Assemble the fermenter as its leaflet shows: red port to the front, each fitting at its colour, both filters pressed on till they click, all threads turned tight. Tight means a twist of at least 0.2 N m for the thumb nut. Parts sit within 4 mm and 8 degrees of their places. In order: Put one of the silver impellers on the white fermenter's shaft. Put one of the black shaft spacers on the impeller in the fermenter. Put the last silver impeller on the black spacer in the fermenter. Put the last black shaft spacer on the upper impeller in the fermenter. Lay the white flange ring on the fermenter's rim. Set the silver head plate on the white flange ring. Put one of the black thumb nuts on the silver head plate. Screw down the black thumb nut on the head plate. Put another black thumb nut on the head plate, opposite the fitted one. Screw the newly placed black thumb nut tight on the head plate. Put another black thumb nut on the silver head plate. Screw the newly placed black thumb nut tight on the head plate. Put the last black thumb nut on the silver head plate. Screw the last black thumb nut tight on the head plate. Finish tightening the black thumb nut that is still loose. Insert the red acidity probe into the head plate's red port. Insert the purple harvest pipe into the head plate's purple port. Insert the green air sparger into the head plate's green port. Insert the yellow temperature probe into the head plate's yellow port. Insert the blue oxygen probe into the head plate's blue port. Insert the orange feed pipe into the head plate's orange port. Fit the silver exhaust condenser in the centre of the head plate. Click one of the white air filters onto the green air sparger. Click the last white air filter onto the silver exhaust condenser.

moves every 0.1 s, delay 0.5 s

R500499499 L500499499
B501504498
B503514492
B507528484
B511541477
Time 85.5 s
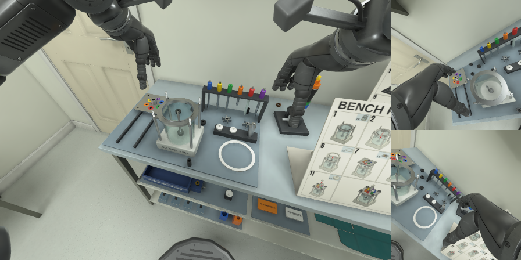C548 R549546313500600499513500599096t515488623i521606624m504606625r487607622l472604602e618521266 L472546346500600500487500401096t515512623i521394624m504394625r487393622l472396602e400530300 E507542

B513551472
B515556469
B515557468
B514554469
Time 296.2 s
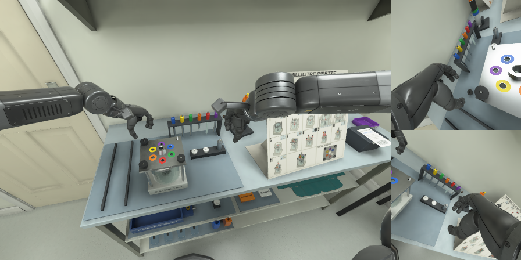C543 R533582338500600500489500599040t515519624i524574625m507574625r490540566l479539560e613523293 L450604363500600499442499418053t515487624i524419625m506419625r490460566l479461560e394534282 E487541

L500522499501505500500
hold
hold
hold
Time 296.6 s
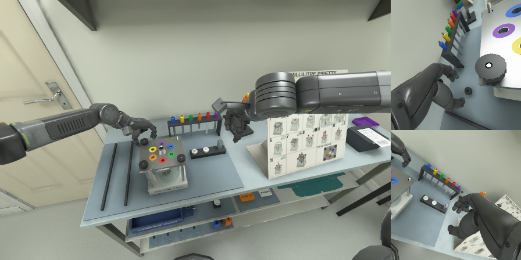C543 R533582338500600500489500599040t515519624i524574625m507574625r490540566l479539560e613523293 L449624368499600499429499430053t515487624i524419625m506419625r490460566l479461560e397550285 E487541

hold
hold
hold
hold
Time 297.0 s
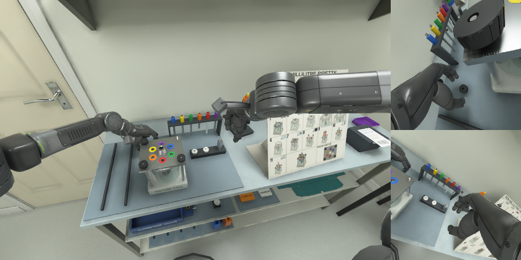C543 R533582338500600500489500599040t515519624i524574625m507574625r490540566l479539560e613523293 L449632368499600500425499434053t515487624i524419625m506419625r490460566l479461560e400558287 E487541

L500498499
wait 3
L500508499t500494500i500506500m500505500
L501517499t500488500i500511500m500511500
L501520499t500488500i500512500m500512500
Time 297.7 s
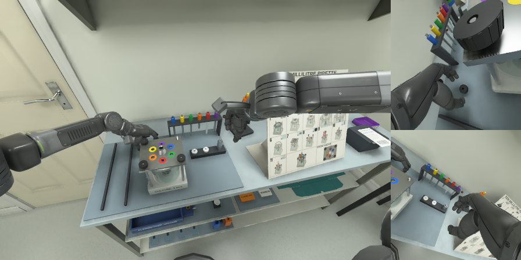C543 R533582338500600500489500599040t515519624i524574625m507574625r490540566l479539560e613523293 L449631368499600500425500434053t515487624i524419625m506419625r490460566l479461560e400558287 E487541

L500516499t500490500i500511500m500512500
L499509499t500491500i500511500m500512500
Lt500492500i500504500m500505500
Lt500498500i500504500m500505500
L500499499t501498499i499502499m500501499
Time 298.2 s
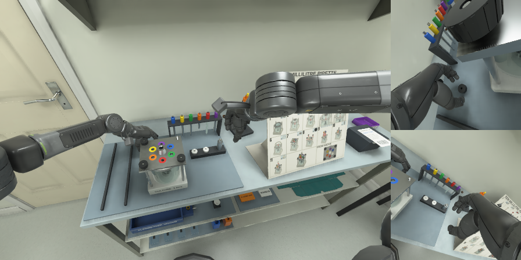C543 R533582338500600500489500599040t515519624i524574625m507574625r490540566l479539560e613523293 L449636368499600500425499434038t515480624i524427625m506426625r490460566l479461560e401562287 E487541

Lt501492498i499505499m500504498r500500497l500500497
Lt502486496i499506498m500505497l501500497
Li499506498r500500497
Lt501485496i499509498m500507498r500500497l501499498
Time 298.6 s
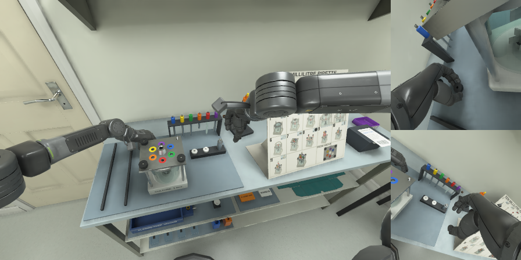C543 R533582338500600500489500599040t515519624i524574625m507574625r490540566l479539560e613523293 L449639368499600500425499434020t515472624i524436625m506437625r490460566l479461560e401563287 E487541

Lt501486496l501500498
Lr500500497l500500498
Lr500500497l500500498
R505493500500498500500 L499492499
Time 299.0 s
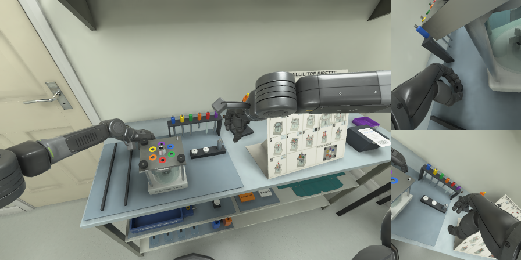C543 R533582338500600500489500599040t515519624i524574625m507574625r490540566l479539560e613523293 L449640368499600500425499434019t515471624i524437625m506438625r490460564l479461557e402563287 E487541

R515484502500494500500 L500479499r500499497l500499498
R527476505500490500500 L502462498e493476499
R538475507500485500500 L505450496e491468497
R540480507500484500500 L511445494r500499499l500499498e494464499
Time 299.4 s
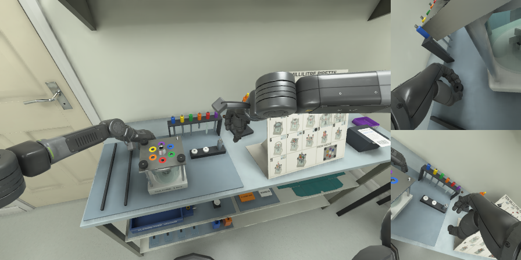C543 R533582338500600500489500599040t515519624i524574625m507574625r490540566l479539560e613523293 L449639368499600500425500434018t515471624i524437626m506439625r490460561l479460555e402563287 E487541

R534490506500487500500 L517445491e496464498
R522496504500492500500 L525448488500498499500e499462498
L531454484500495499500t502486496r499498499
L538461480499493500500
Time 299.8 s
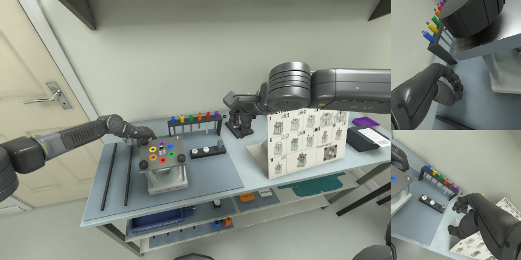C543 R539577339500600500481500598040t515519624i524574625m507574625r490540566l479539560e619526287 L450632368499600500425500434018t515471624i524437626m506439625r490460557l478459553e400559286 E487541

L544465478499493500500
L547470477500493500500e520459502
L547474477500492499500e526459503
R500499499 L540481480500493500500e524467502
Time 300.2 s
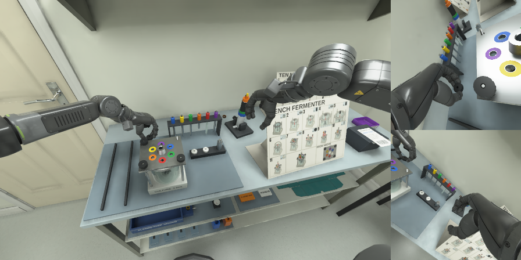C543 R552572342499600500464500593040t515519624i524574625m507574625r490540566l479539560e627534277 L456611365499600501426500433018t515471624i524437626m506439625r490459557l478459551e397544286 E487541

L532488483e521479503
L519494489
L508498494500499499500
hold
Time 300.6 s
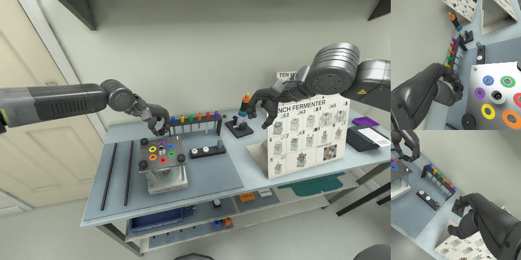C543 R553572342499600500464500593040t515519624i524574625m507574625r490540566l479539560e627534276 L473597357499600500432500427018t515471624i524437626m506439625r490457556l478458551e403528286 E487541

L499499499
hold
hold
L499501499
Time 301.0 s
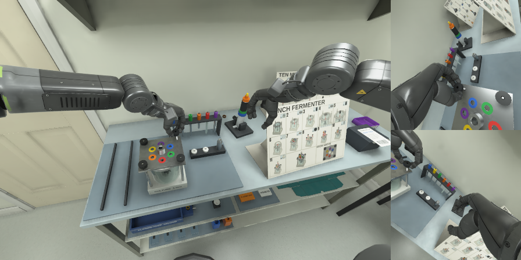C543 R552572342499600499464500593040t515519624i524574625m507574625r490540566l479539560e627534277 L486592350499600500437500422018t515471624i524437626m506439625r490457556l478458551e410518287 E487541

L499502499
L498503499
L499503499
L499502500
L499501500
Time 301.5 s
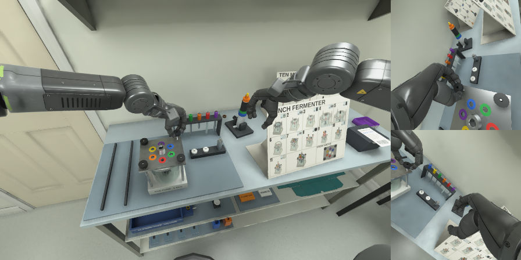C543 R553572342499600500464500593040t515519624i524574625m507574625r490540566l479539560e627534276 L486592350500600500437500422018t515471624i524437626m506439625r490457556l478458551e411518287 E487541

L498500499
L498500498
L499500498
L500500498
